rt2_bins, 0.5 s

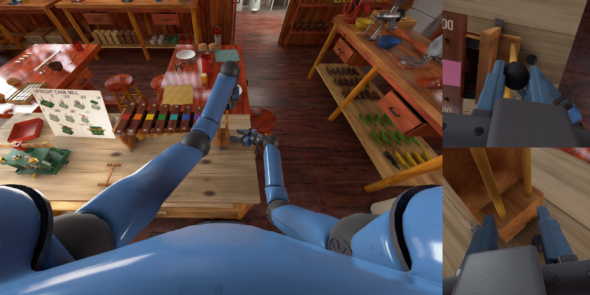R 633 -86 911, 56 69 -46, 79 -61 5, 49. L 703 -34 1063, 21 0 -98, -1 -100 0, 28. Base. Head 0 57. Camera 100 0 1604, 54 0 -84, 0 -100 0

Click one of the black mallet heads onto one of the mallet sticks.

0 139 119 113 72 172 134 121 128 128 128 128 128 128 251 128 128 128 128 128
